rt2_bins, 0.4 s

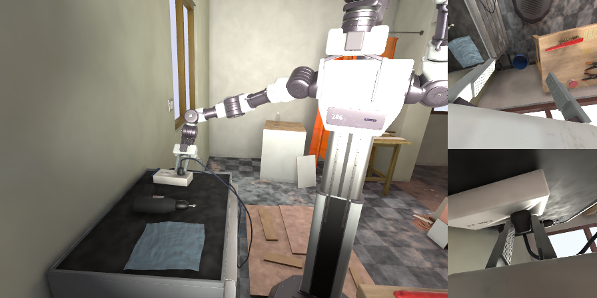R 293 -672 1018, 68 26 -69, -36 93 0, 33. L 445 -30 1421, 0 0 -100, 0 100 0, 104. Camera 1059 -3 1463, -83 -47 -31, -50 87 2

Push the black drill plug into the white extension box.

0 128 128 127 129 129 128 127 128 128 128 128 128 128 0
